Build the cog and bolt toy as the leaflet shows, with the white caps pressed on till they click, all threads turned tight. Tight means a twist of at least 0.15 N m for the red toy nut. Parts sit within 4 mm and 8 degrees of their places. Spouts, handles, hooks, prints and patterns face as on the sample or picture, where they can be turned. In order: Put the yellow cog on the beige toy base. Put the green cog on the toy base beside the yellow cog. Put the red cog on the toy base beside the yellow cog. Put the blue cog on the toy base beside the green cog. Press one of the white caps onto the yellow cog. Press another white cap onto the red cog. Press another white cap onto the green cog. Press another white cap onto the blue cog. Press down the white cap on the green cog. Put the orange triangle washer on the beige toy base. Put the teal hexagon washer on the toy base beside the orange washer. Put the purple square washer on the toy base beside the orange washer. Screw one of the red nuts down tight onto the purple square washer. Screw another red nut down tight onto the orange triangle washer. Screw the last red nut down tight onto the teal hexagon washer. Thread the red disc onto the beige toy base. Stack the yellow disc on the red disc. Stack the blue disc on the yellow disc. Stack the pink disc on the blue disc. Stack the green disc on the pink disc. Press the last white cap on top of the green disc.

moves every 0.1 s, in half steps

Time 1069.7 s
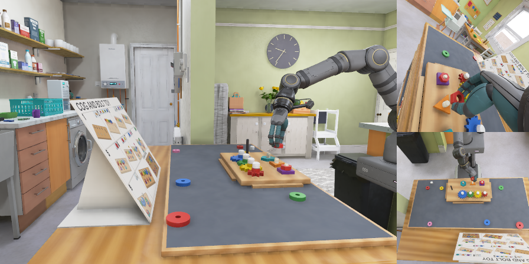C508 R563538457500600500437500423023t512521604i517556605m503557605e652468488

hold
hold
hold
hold
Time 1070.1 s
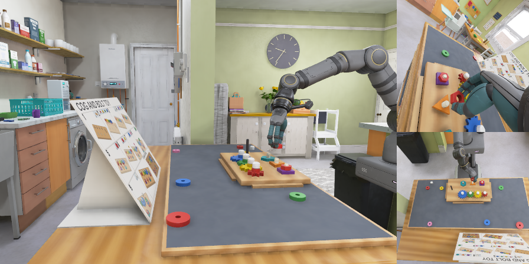C508 R563538457500600500437500423023t512521604i517556605m503557605e652468488

R499514504
R499528506
R499534504
R498530502t504525491m500491497
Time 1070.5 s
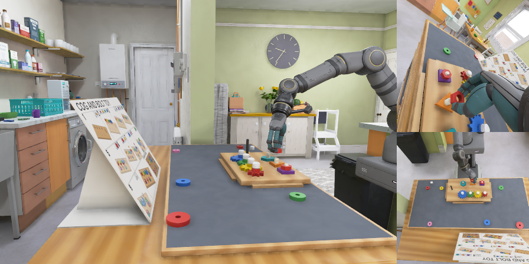C508 R563542458500600500437500423023t512521604i517556605m503557605e651468488

R498518500
R498510502
hold
hold
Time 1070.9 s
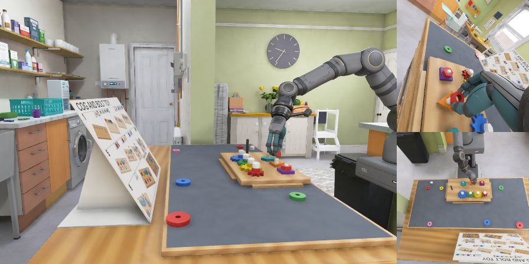C508 R563544458500600500437500423022t513521604i517556605m503556605e650469489

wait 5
R502500498500504500500
R502502498500508500500
R502506498500508500500
R500510498500506500500
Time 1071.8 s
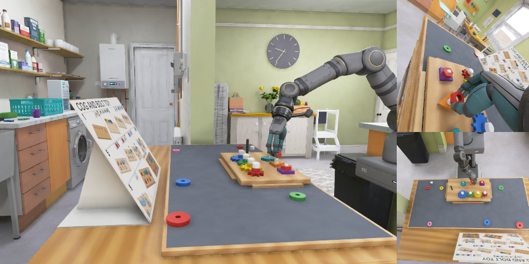C508 R563545458500600500434500425022t513521604i517556605m503556605e650469488

R500514498500504500500
R500516500500506500500
R500512502500522500500
R500504502500544500500
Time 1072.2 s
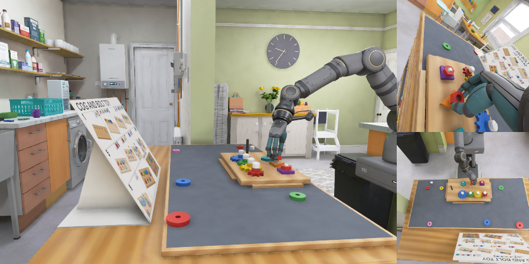C508 R563547458500600500430500429022t513521604i518556605m503555605e650469488

R500504500500570498500t502523492i499483494m501494498
R500504502500592498500t502526491i499482493
R500506502500602500500
R500506502500604500500m501493497
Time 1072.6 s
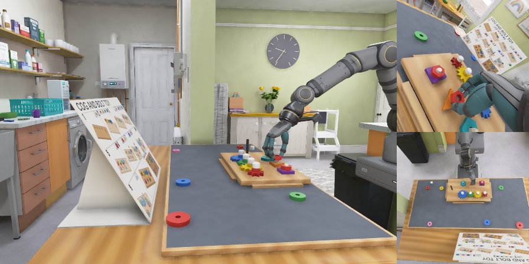C508 R563548458501600500404501472022t512521604i517556605m503555605e656465477

R500504502500606500500
R501504504502606500500
R500500502502594502500
R500500502502576502500
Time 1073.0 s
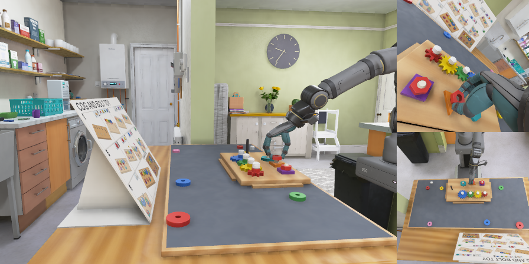C508 R563548458501600499406501534022t512521604i517556605m503555605e661470455

R498500502502548502500
hold
hold
hold
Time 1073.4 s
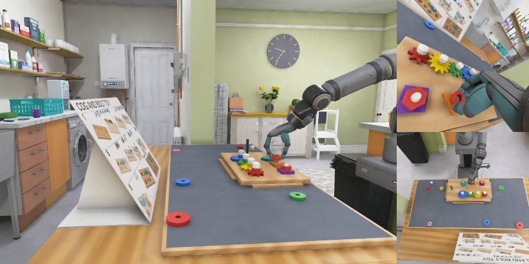C508 R563548458500600500415500553022t511521604i517556605m503555605e661474449

R507500505t503518495i500487496m501495499
R519500510500498500500t501507499i500495499m500498500
R539500518500496500500t500499500i499500500m500501500e532478505
R559498524500496498500t498497500i499499500e545470508
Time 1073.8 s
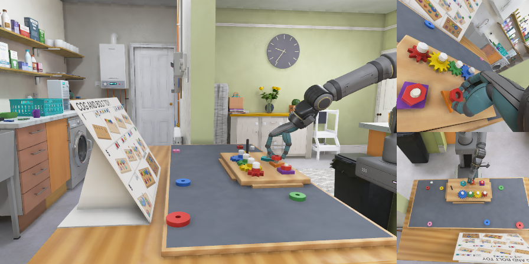C508 R565548459499600500415499552022t513523604i518561606m503555605e663472449

R564498504500496498500t498495500i499497499m500503500
R553500474500494500500t499496500i500499499m500503500
R530502450t500494500i500504500m500506500
R507502439500496500500t501491500i501510500m500511500
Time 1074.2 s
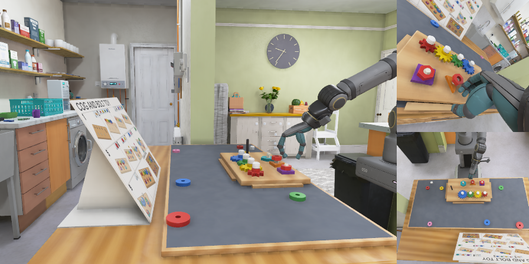C508 R575548456499600500413499550029t511518604i517559605m503559605e671469449

R484500438500496498500t501487500i501514500m500514500
R469502445500496498500t501490500
R458502467500496500500m500507500
R453502490500496500500
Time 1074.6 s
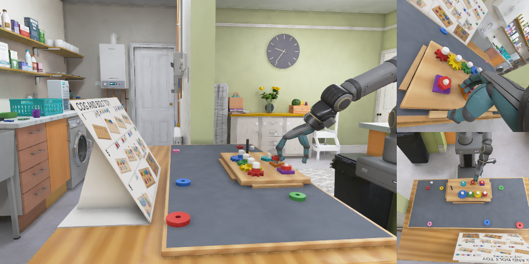C508 R571548446500600501412500548053t512506604i518573605m503571605e668473445

R457502520498496500500m501505500
R469500544498496500500
R491500559498494500500m500500501
R513500565m500499500
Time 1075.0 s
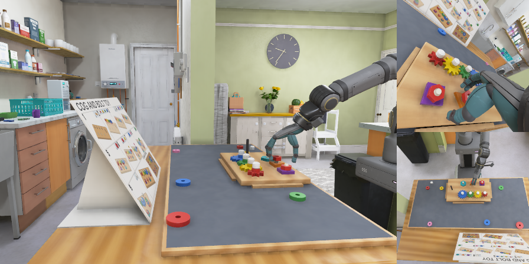C508 R565548452500600500411500545057t513505604i518573605m504575605e663473448

R532500560500496500500m499498500
R545500545500496500500m499497500
R550502520500496500500
R549502497500496500500i500497500m500499500
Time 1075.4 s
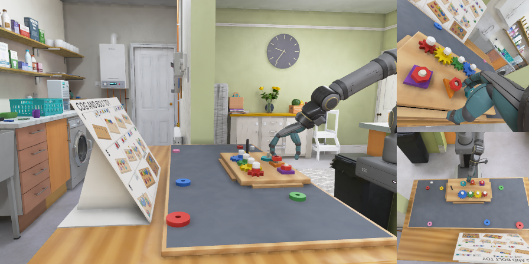C508 R572548460500600500410500543057t512505604i518575605m503573605e668468453

R535502472500496500500i500497500
R520500452i500497500m500501500
R497500441500496500500
R477500442500496500500
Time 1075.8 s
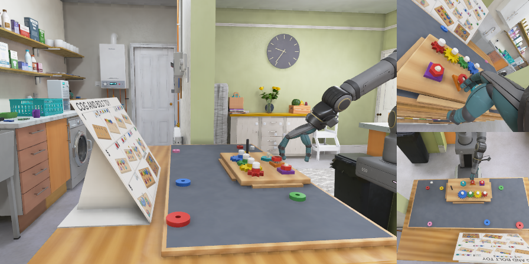C508 R577548453499600500409499541055t512505604i518572605m503573605e672467450

R461502455500494498500
R451502472i500501500m501502500
R451502499500496500500
R458502524500496500500m501503500
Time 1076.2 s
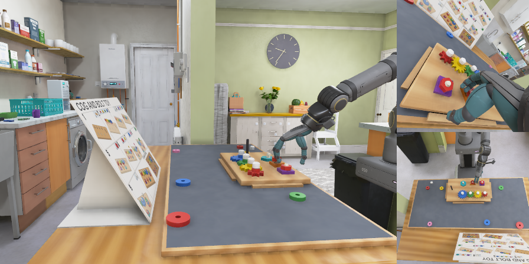C508 R569549447500600500408500538055t512505604i518572605m504572605e666472448

R476500546500496500500
R491500561498494500500m499500500
R515500564m499499500
R532500560500496500500
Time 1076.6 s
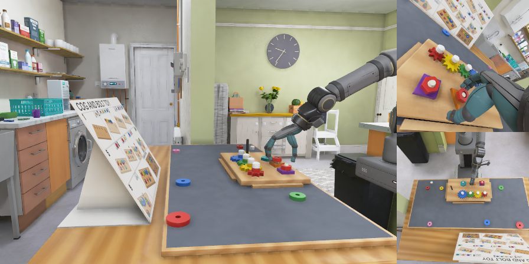C508 R566549456500600500406500535056t512505604i518573605m504575605e664470453

R546500541500496500500
R550502520500496500500
R545502490500496500500
R534502468500496500500i500498500
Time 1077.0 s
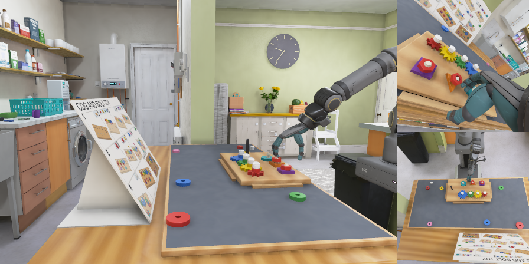C508 R575549460500600500406500533056t512505604i518573605m503573605e670465456

R513500450500496500500
R495500440500496500500
R475500442500496500500
R463502455500496498500
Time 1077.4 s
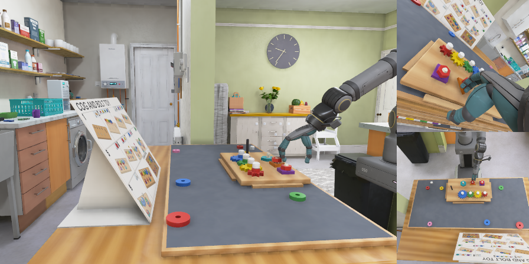C508 R576549450499600500405499531054t512505604i518572605m503570605e671467452

R452504478500496498500i500501500m501503500
R449504503500496498500
R462502533500496500500m500504500
R477500552498494500500m500501500
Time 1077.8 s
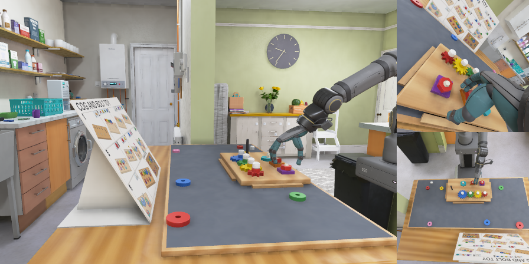C508 R567550449500600501404500529056t513505604i518573605m504573605e664470452

R479494554
R476492546500496500500
R479492527
hold
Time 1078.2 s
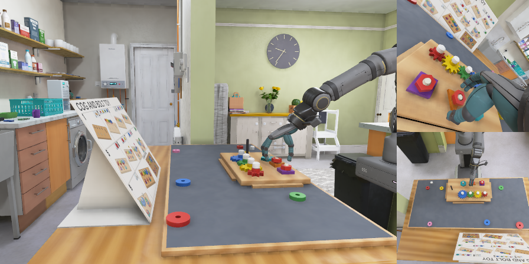C508 R564549457500600500403500526056t512505604i518573605m504574605e661469457

hold
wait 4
R498500500
hold
hold
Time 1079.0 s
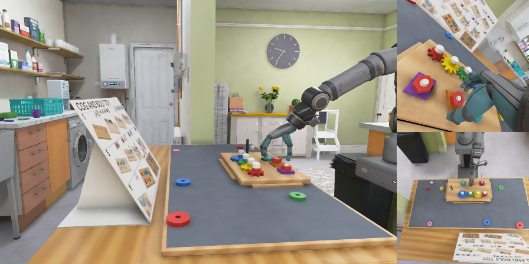C508 R563549457500600500403500526056t512505604i518573605m504574605e660469457

hold
R511502504
R524502507
R542502515
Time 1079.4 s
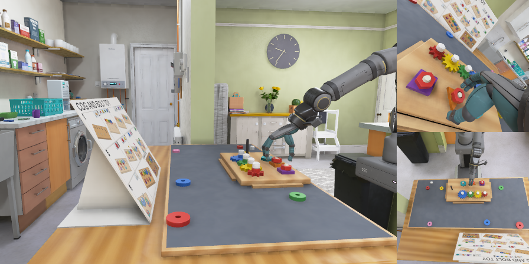C508 R566549458500600500403500526056t512505604i518573605m504574605e662468457

R555502525
R553502519
R546502506i500495501
R533500484i501494501
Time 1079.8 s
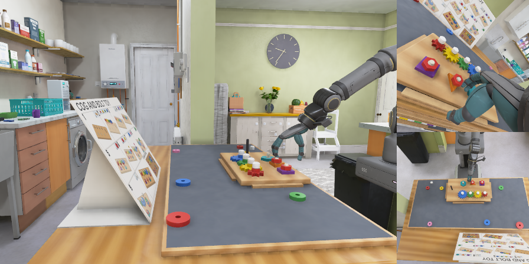C508 R575550460500600500403500526057t512505604i517575605m504574605e668464459

R524500470i501495501
R511500459
R501500451
R487502452i501501500
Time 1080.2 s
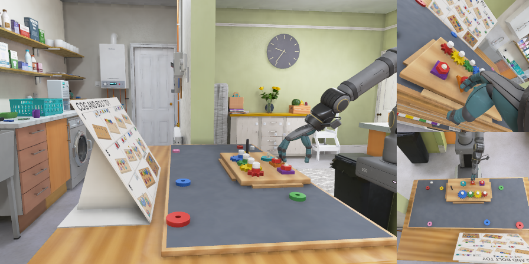C508 R577550453500600501403500526054t512505604i518571606m503573605e671465456

R478502456i500502499
R466502469m500501501
R461502482
R459500501i500501500
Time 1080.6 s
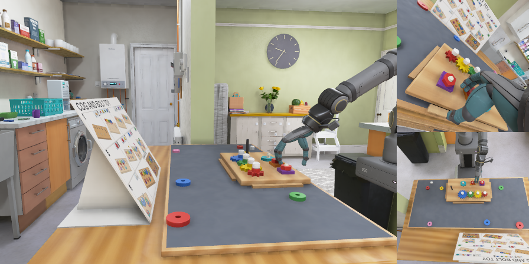C508 R571550447500600501403500526056t512505604i518573605m503573606e668468452

R463500517
R475500534
R486500546
R484498547
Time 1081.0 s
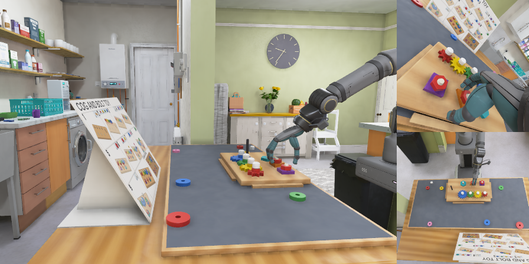C508 R566550453500600500403500526057t512505604i518573605m504575606e663469454

R476496540
R477494524m500498499
hold
R497498503
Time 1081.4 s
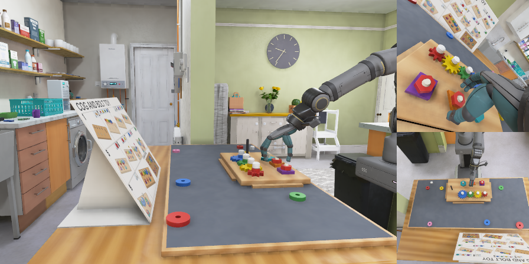C508 R563550457500600500403500526056t512505604i518573605m504573605e660469457

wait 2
Rt500506500i500495500m500495500
R500498502t500509500m500498500
R500494502t500503500i500498500
R500492502500496500500t500505500i500497500m500499500
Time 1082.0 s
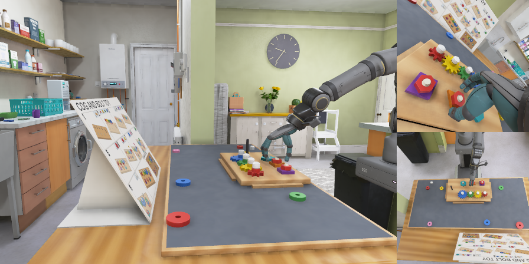C508 R563549457500600500403500526046t513511604i518569605m504570605e660469457

R498494500500480500500t501513499i500491500m500495500
R498498502500460500500t500502500i500498500m500499500
R499500504498436500500t500496500i500502500m500499500
R501500504498418500500i500504500
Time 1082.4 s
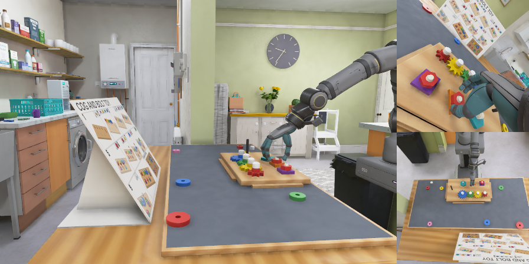C508 R563549457501600500400501504039t513515604i518566605m504568605e659466465

R499498504500408500500
R499494504500402500500e466506604
R497494503498400500500
R498494502496400501500
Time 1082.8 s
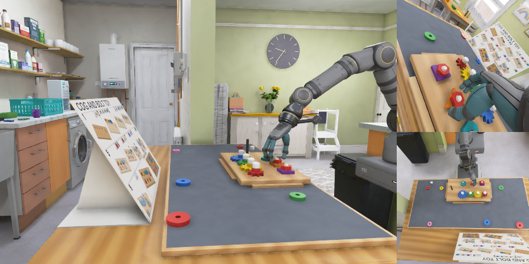C508 R564549457501600502415502448045t513511604i518568605m504568605e653466483

R497496503496414501500
R499498504496430501500
R498500502498458500500
hold
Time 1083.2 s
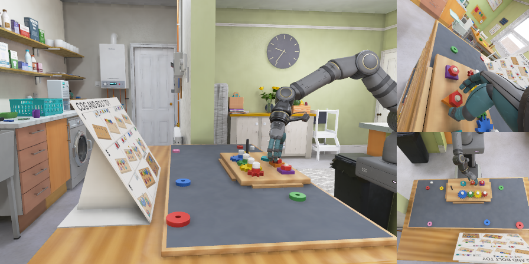C508 R563549458500600500446500416045t513511604i518568605m504568605e647472492

hold
hold
R500504502t500503500i500498500m500498500
R500508502t500505500i500495500m500495500
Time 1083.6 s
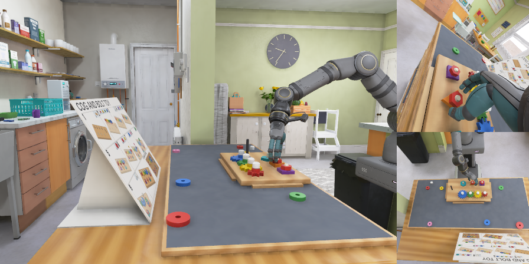C508 R563549458500600500448500415043t513512604i518567605m504567605e646472492

R500508502
Rt500505500i500495500m500495500
Ri500495500m500496500
Rt500503500i500495500m500496500
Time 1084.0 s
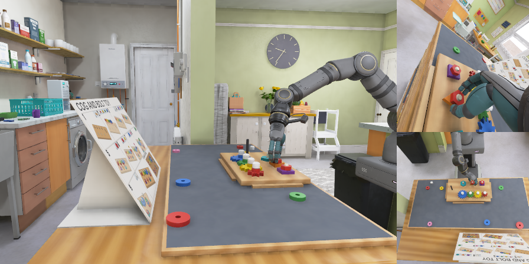C508 R563550458500600500448500415031t513517604i518560605m504561605e646473492

Rt500503500i500495500m500496500
Rt500503500i500495500m500496500
Rt500503500i500500499m500496500
R500500502500504500500t500503500i500501499m500501500
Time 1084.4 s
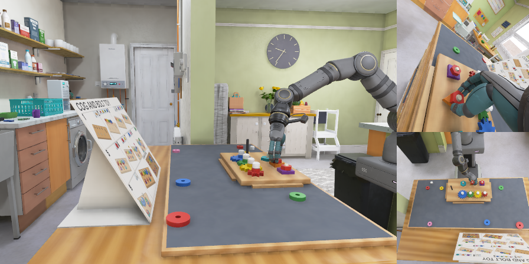C508 R563550458500600500448500415027t513519604i518559605m504558605e646473492

R500500502500534500500i500495499m500499499
R500500502500568500500t501513497i499488498m500495498
R502500500500594500500t502522493i499482495m500490497
R502500502500600500500t503524491i499482494
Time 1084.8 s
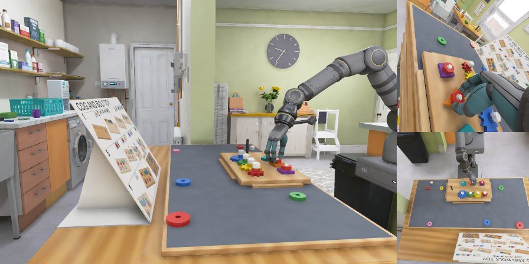C508 R563550458500600500417500444022t512522604i518557605m504557605e651468487

R502500502500600500500t503524491i499481493m500491497
R502500502500596500500
R502500500500596500500t504523492i499480493
R500500500500596500500
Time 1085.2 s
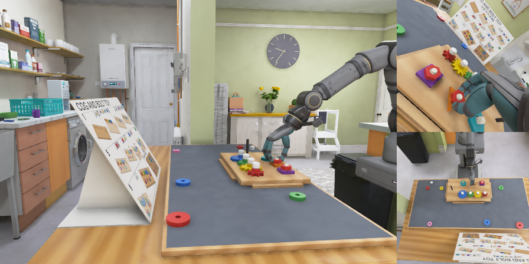C508 R563550458501600499400501501021t512523604i518557605m503556604e657466470

R500498500502592500500
R500498500502582502500
R500498500502576502500
R500498500502574502500e501560422
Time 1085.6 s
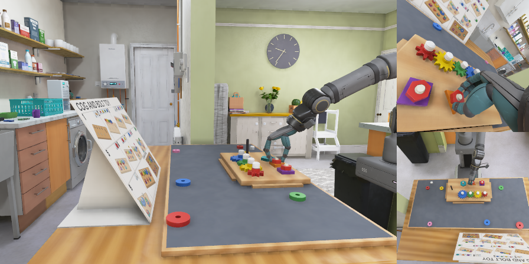C508 R563550458500600499413500550021t511522604i519556605m503555604e660473451

R500498500502572500500
R500498500502572500500
R500498502500572500500t508524492
R500498502500572500500
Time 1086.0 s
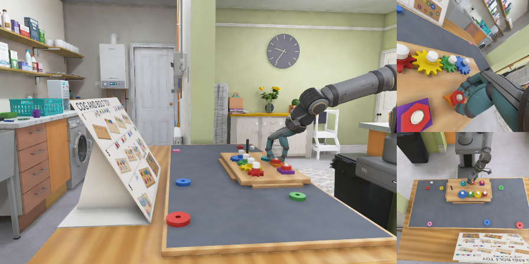C508 R563550458500600500444500583020t506523603i520556605m503555604e658484441

R502498502500554500500
R502498500500530500500t513524491
Rt516524491
hold
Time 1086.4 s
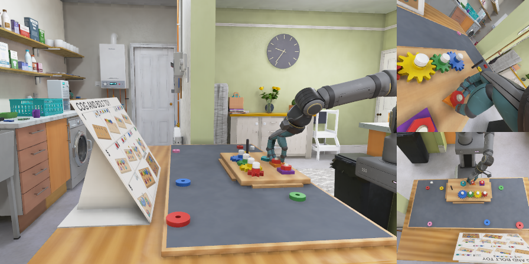C508 R563550458500600500460500592019t505524603i520556605m503555604e654490440

Rt517524491i497481493m500493498
Rt514522492i497483494m500494498
Rt508510498i498492498m500497499
R500496502t500499500i499500500m501500500
Ri500501500m500501500
Rt500498500i500501500m500501500
Rt501498500i500502500m500502500
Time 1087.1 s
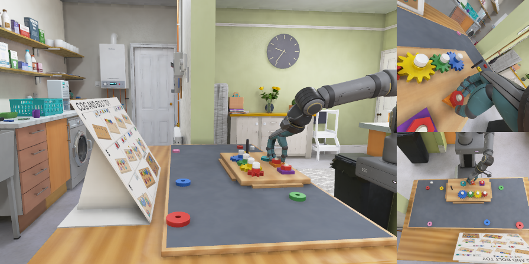C508 R563550458500600500460500592024t504521603i521558606m503557605e654489440

Rt501496500i500503500m500504500
Rt505490501i499509499m500510500
Rt506490501i498510499
Rt506493501i498507500
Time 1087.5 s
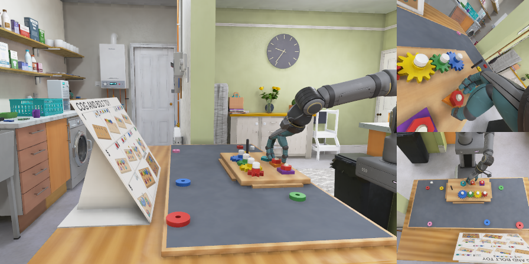C508 R563550458500600500461500592042t509512604i519567605m503566605e654489440

Ri498502500m500503500
R500496502t503499500
R500484502500498500500
R499466506500494500500
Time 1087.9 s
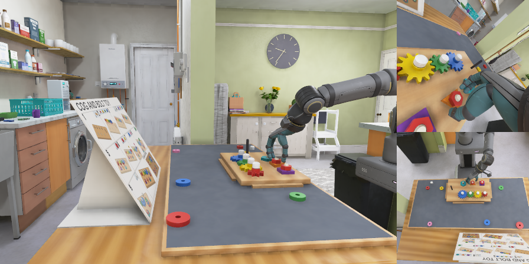C508 R563548458500600500460500592045t512511604i518568605m503568605e654489440

R497454523500482500500
R493450549500470500500
R489454578500462500500
R484460604500460500500
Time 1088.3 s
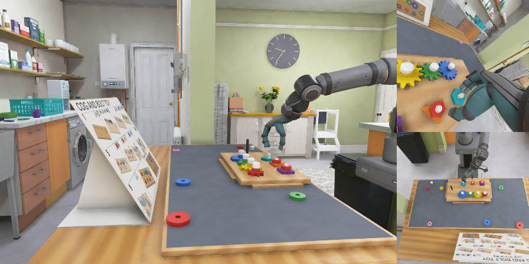C508 R562540467500600500444500583045t512510604i518568605m503568605e656481444

R484470618500460500500
R481478625500462500500
R482486627500464500500
R482490627500466500500
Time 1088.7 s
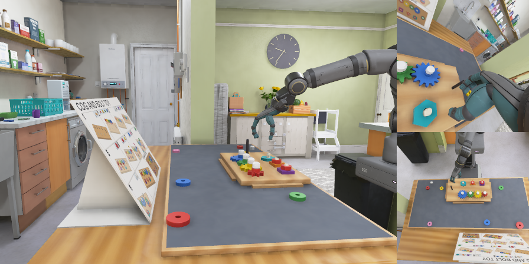C508 R559536489501600500426500567045t512510604i518568605m503568605e655472457

R482494627500466502500
R482498627500466502500
R482502627500466500500
R482504627500466500500
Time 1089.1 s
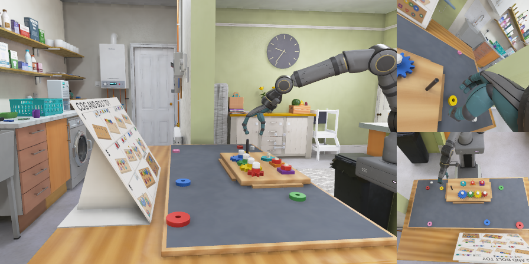C508 R555536512501600500413501550045t512510604i518568605m503568605e651469473

R482510627500466500500
R483514627500466502500
R483524627500464502500
R483530623500462502500
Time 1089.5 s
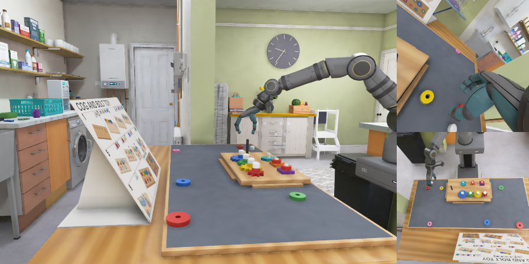C508 R552539535500600500404500529045t512510604i518568605m503568605e646473491

R486540610500460500500
R490546590500462500500
R493544561500468502500
R497534531500478502500
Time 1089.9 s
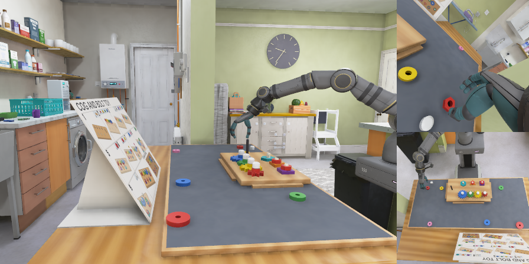C508 R550547550500600500400500507045t512510604i518568605m503568605e641484508

R499522513500488502500e493520514
R498512502500494500500
hold
R500500500
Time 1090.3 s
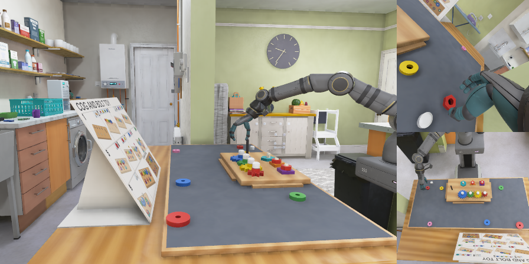C508 R550549551500600500400500503045t512510604i518568605m503568605e640487510

hold
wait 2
R500516500500504500500t500502500i500499500
R500532500500508500500t501508500i500495500m500498500
R500540498t500503500i500498500m500499500
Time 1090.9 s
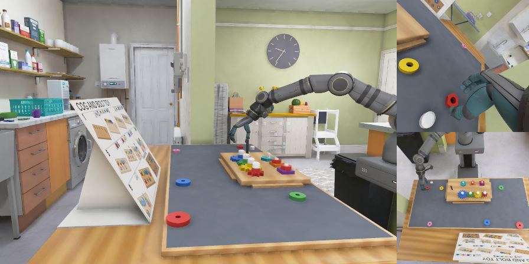C508 R550553551500600500400500506040t513514604i518565605m503567605e640487510

R500536498t500508500i500495500m500497500
R500526500t500497500i500501500m500499500
hold
R500506500
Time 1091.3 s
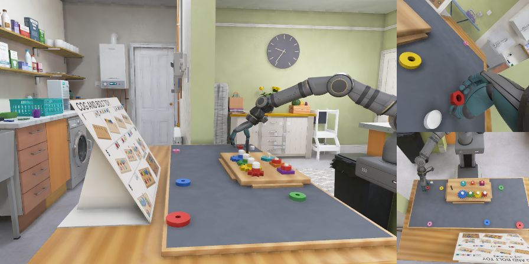C508 R550557551500600500400500507039t513514604i518565605m503566605e639489510

hold
Ri500501500
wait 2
Rt500505500i500495500m500496500
R500500500
